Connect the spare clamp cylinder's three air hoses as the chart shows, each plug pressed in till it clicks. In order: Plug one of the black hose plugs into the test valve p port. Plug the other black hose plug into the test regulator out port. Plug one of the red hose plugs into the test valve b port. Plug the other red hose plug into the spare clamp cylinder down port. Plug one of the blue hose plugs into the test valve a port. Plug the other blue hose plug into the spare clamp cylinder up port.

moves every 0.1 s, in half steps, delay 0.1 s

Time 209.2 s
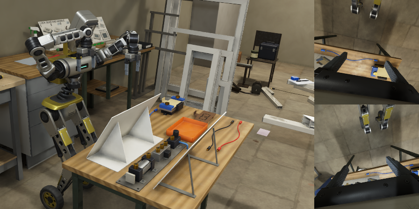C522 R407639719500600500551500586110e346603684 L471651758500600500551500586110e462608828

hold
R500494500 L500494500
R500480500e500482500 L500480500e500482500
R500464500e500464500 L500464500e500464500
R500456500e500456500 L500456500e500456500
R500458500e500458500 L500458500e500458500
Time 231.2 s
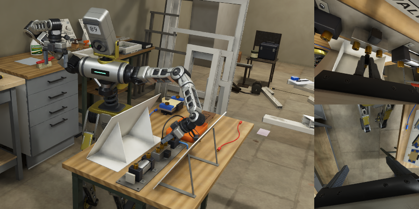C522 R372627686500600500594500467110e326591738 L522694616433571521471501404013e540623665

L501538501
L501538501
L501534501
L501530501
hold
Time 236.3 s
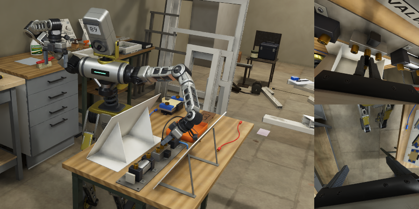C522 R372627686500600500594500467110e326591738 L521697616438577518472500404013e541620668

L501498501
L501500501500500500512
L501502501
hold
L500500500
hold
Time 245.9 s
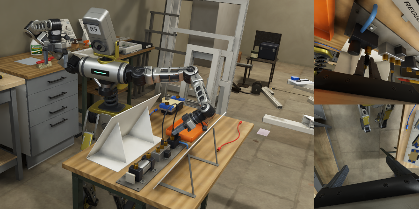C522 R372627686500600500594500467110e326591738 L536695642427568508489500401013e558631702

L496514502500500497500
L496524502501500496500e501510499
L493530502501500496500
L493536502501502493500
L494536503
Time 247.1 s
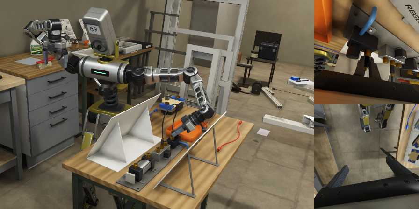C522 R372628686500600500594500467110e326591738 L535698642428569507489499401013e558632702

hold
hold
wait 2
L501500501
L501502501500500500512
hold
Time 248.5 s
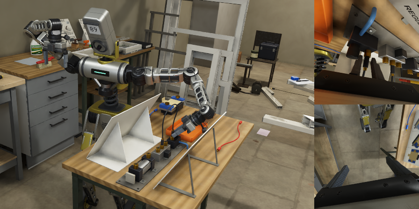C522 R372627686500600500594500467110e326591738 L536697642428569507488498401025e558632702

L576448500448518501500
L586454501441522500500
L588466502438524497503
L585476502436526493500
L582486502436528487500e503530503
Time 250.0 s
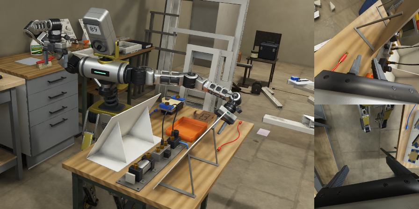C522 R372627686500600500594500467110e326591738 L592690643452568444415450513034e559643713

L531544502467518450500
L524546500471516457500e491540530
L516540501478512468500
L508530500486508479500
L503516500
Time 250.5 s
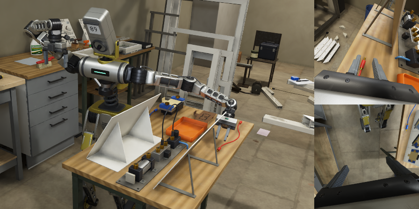C522 R372627686500600500594500467110e326591738 L600702643470565430407495536034e558652721

hold
L500500500500500500500
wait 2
L499520499
L497538500
L499542499500502500500
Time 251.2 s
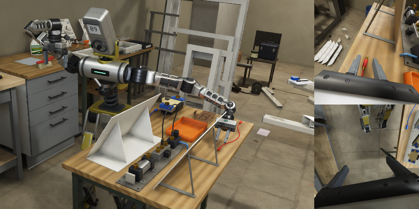C522 R372627686500600500594500467110e326591738 L600707643471564429407500538034e557656721

L499536499
L499526499
L500518500
L501512501
L500506500500500500465
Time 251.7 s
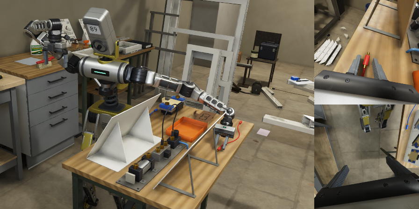C522 R372627686500600500594500467110e326591738 L600714643471564429408500538034e557659718

hold
hold
hold
hold
hold
L500482503
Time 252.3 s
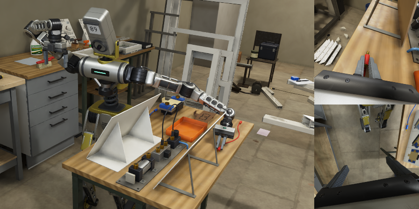C522 R372627686500600500594500467110e326591738 L600715643471564429408500538013e557659718

L500458503503500497500
L497426500507502495500
L496404502510504495500
L490394502512506492500
L487390502515508489500
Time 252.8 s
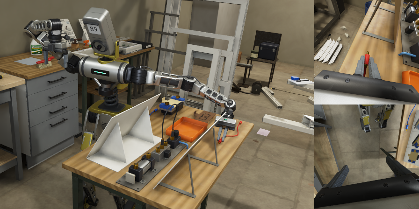C522 R372627686500600500594500467110e326591738 L599700643472569433408501540013e558649723

L484390496519510488500e500436497
L480392492524510486500
L477394487524512486500
L472396480524516486500
L466400472524518486500
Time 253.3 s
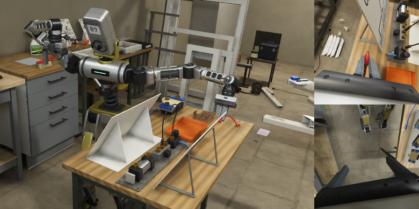C522 R372627686500600500594500467110e326591738 L594667642476585453413504550013e558627718

L462406462519520488500
L461420456514520491500
L459434454511518494500
L457446449508516497500
L454454447504514498500
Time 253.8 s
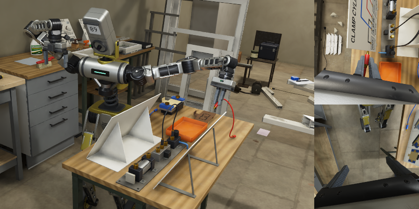C522 R372627686500600500594500467110e326591738 L584646632478593470423503564013e555618703

L444462440501514501500
L429470432501516501500
L417486431504512501500
L406504437509502502500
L406518451520486505500
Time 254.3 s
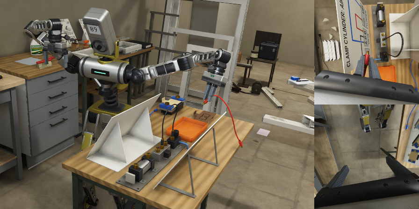C522 R372627686500600500594500467110e326591738 L564637614475594479432498573013e546609685

L411528467533466509500
L417536478540450510500
L426538486543440510500
L435540491540436510500
L440540494537436510500
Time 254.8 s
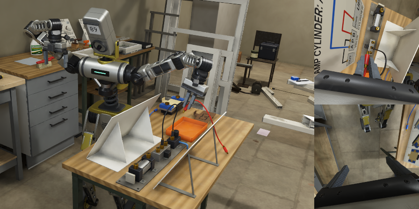C522 R372627686500600500594500467110e326591738 L543645606472596498413475542013e539605676

L446542496539438511500
L450544498539438511500
L455546499539436511500
L459546503540438513500
L463548504540440513500
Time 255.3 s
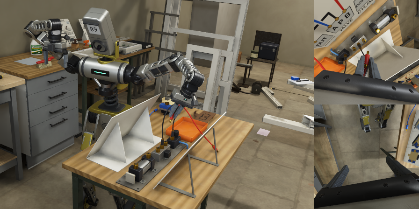C522 R372627686500600500594500467110e326591738 L527658606457589514413463467013e535608668

L468552503541440511500
L472558504544440508500
L476566505547438505500e510534490
L482574505543442501500
L487580502537450499500
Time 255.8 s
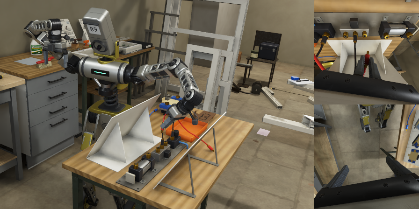C522 R372628686500600500594500467110e326591738 L519675607441578519451484414013e536615665

L493572502525462496500
L497552500514476497500
L500528500506488497500
L500510500
L500502500
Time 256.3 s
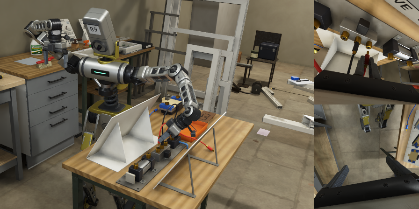C522 R372627686500600500594500467110e326591738 L517689607438576516475500403013e536619663

hold
hold
hold
hold
hold
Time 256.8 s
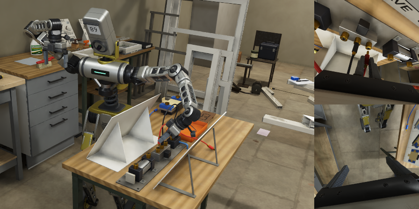C522 R372627686500600500594500467110e326591738 L517689607438577516475500403013e536619663

hold
hold
hold
hold
hold
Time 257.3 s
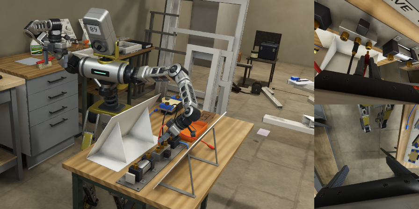C522 R372627686500600500594500467110e326591738 L517689607438577516475500403013e536619663

hold
hold
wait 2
L497508500
L494516500503500500500
L496516502
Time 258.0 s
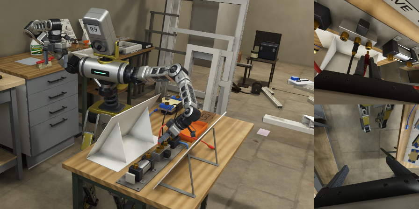C522 R372627686500600500594500467110e326591738 L517690607438577516475500403013e536619663

L500512500
L500510500
L500510500
L500512500
L499514501
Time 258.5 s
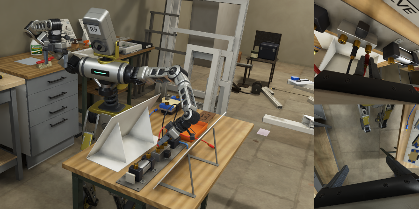C522 R372627686500600500594500467110e326591738 L517693607438577517475501403013e536621661

hold
hold
hold
hold
hold
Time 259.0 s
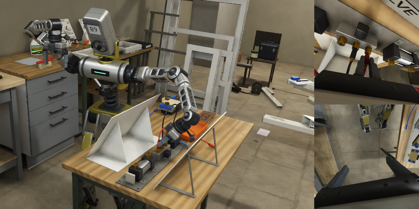C522 R372627686500600500594500467110e326591738 L517694607438577517475501403013e536622661

hold
L497514500
L496524502500500497500
L494530503500500494500
L496534502500500494500
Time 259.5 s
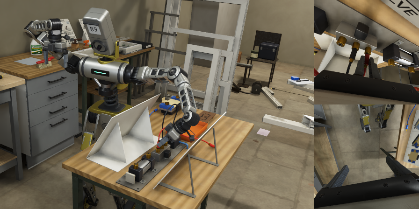C522 R372627686500600500594500467110e326591738 L516695607438577517474500403013e536622661

L496530502
L496534502500500494500
hold
hold
L500514503503498500500
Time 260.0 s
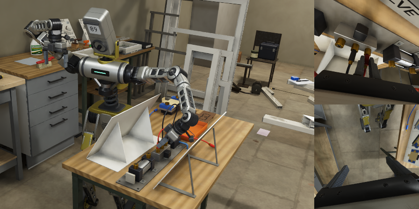C522 R372627687500600500594500467110e326591738 L516696607439578516474500403013e535622661

L503498500503498503500
L503496500
L501496501500500500500
hold
hold
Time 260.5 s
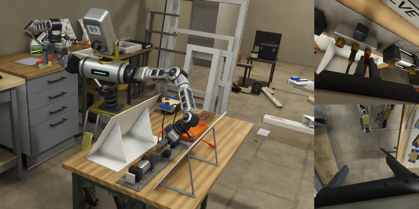C522 R372627686500600500594500467110e326591738 L516696607438577517475500403013e536622661

hold
L501498501
L503500500501500499512
L503502500
hold
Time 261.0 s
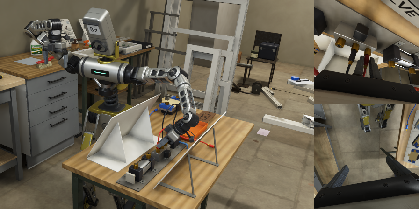C522 R372627686500600500594500467110e326591738 L517696607438577517475501403025e536622661

hold
hold
hold
L508486500498500493500
L520470499494500483500
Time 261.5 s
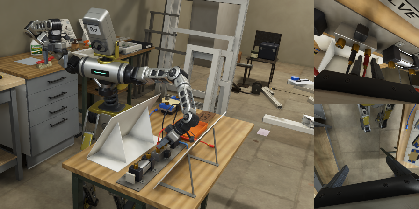C522 R372627686500600500594500467110e326591738 L517696607438577517475501403025e536622661

L533446503487500469500
L547428508484500458500
L559420516481498453500
L566422526478498453503
L571426535477498454500
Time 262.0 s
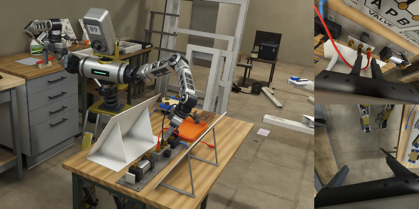C522 R372627686500600500594500467110e326591738 L529679609469595504475496403025e535599676

L574432541477498454505e487428591
L577438547474498454500e501450602
L580444552474498454506e509470609
L583454558477498457500e511486609
L586464563479500458505e514500606
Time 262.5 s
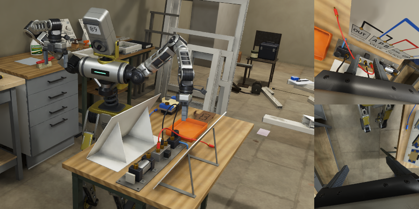C522 R372627686500600500594500467110e326591738 L548663621508598482473484405039e534587699

L589480566484500461500e521520601
L592498569489500465506e531542594
L592524566495500473500e540562578
L586546560504500481505e543570556
L577568549512498490500e533554520
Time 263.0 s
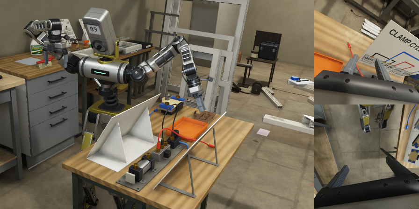C522 R372627686500600500594500467110e326591738 L575662641540586468467481408055e544600729

L567586540518498495500e524532489
L555598529520498499500
L543604521520498502500
L530602512516498501500
L520590505510500498500
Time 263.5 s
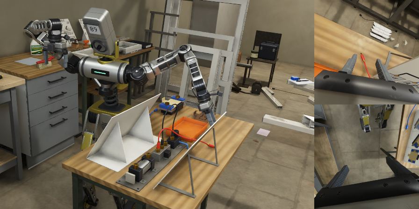C522 R372627686500600500594500467110e326591738 L589684649542589481468495405055e550607723

L511566502
L504540501501500499500
L500518500
L500506500
hold
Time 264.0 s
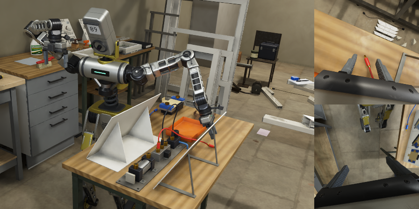C522 R372627686500600500594500467110e326591738 L593700650543589486468500405055e553611716

hold
hold
L496510499491484498477
L493520496481468496500
L490530493479458497500e510522490
L490534493476454497500
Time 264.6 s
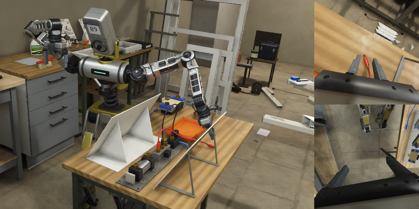C522 R372627686500600500594500467110e326591738 L591703649547587485483492402032e554614714

L491538495477460498500
L494536497483468498500
L494530497489478498500
L496522499494488497500
L500514500
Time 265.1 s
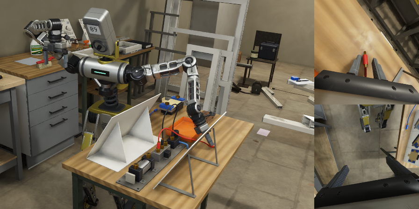C522 R372627686500600500594500467110e326591738 L590712648553584486512477403032e556619710

L500508500500500500467
L500502500
hold
hold
hold
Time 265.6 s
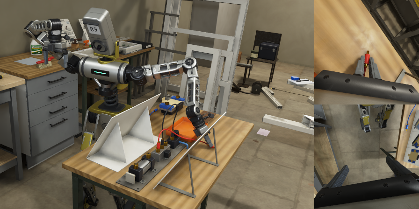C522 R372627686500600500594500467110e326591738 L589714648553583486513476404013e556620709

hold
L500480500499500504500
L497456500500498508500
L492428500502498513500
L486406501505496515500
L480394498506494517500
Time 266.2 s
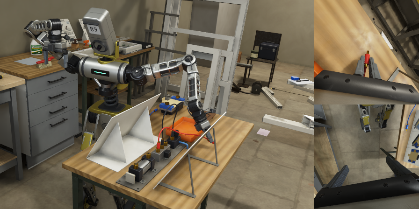C522 R372627686500600500594500467110e326591738 L588702648547587488516478404013e554614716

L473392494509492517500
L466394487511490515500e494488500
L457398482512488514500e498492485
L444408472512488514500
L433418463512488517500
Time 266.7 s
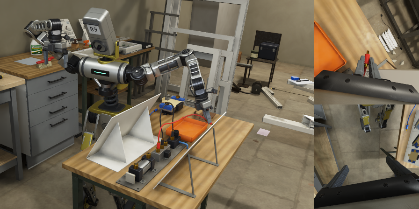C522 R372627686500600500594500467110e326591738 L579672645535594499527489404013e552609715

L423436451509488519500
L413452441504490522500
L407472433498492528500
L404488427494492533500e494514432
L404504422490492534500e492514438
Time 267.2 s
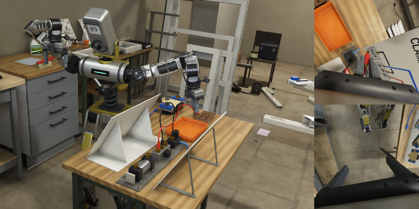C522 R372627686500600500594500467110e326591738 L558658632517598506535500406013e552612700

L402516420484494537500e496528445
L405526420482496540500
L408534420480496542500
L412542419480494542500
L415548421479494540500
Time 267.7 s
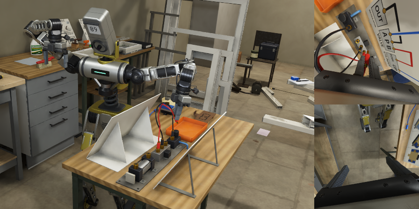C522 R372627686500600500594500467110e326591738 L532662611481598493539501408013e550618685

L419556425479496540500
L425562428480496539500
L437564436482494535500
L450562448484494529500
L470552467489496520500
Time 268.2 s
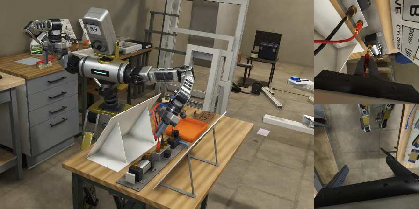C522 R372627686500600500594500467110e326591738 L510677591448583477541500409013e548625675

L488538483495498512500
L497520494
hold
hold
hold
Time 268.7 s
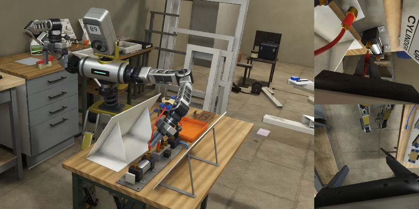C522 R372627686500600500594500467110e326591738 L505685587441575472543500409013e546628672

hold
L497510497
L496518496500500497500
L497516497
L500512500
L500510500
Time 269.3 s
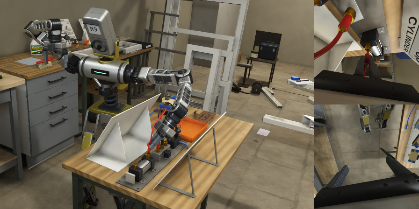C522 R372627686500600500594500467110e326591738 L505689586442576472542500409013e545628670

L500512500
L500512500
L500514500
hold
L500510500
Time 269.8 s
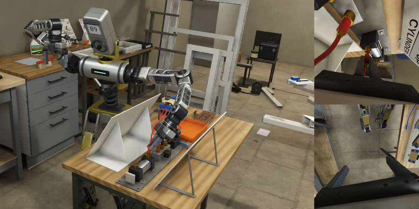C522 R372627686500600500594500467110e326591738 L505690586441576472542499409013e545628670

hold
hold
hold
hold
hold
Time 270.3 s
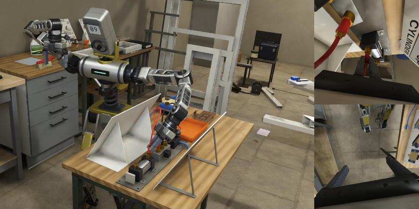C522 R372627686500600500594500467110e326591738 L505691586441576472542500409013e545628670

hold
hold
hold
hold
hold
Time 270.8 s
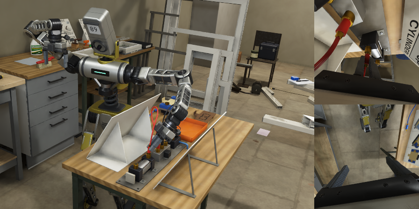C522 R372627686500600500594500467110e326591738 L505691586441576472542499409013e545628670

hold
hold
L499514499501498499500
L497524497503500497500
L496532499503500494500
L494538497
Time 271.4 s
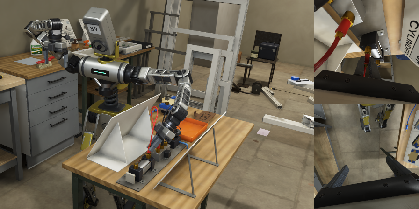C522 R372627686500600500594500467110e326591738 L505692586442577472543499410013e544628669

L496538499
L499532499503500497500
L499532499504500496500
hold
hold
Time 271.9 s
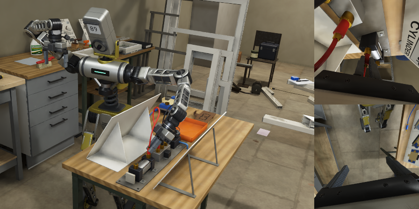C522 R372627687500600500594500467110e326591738 L504693586443577472543499410013e544628668

L500516500501500499500
L501500501500500503500
L501498501
hold
L501498501
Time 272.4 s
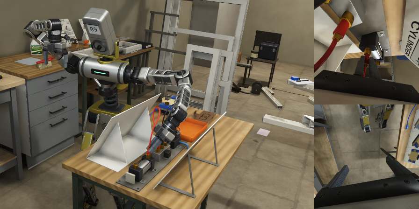C522 R372627686500600500594500467110e326591738 L505693586442576472543500410013e545628669

hold
hold
hold
L501500501
L501502501500500500512
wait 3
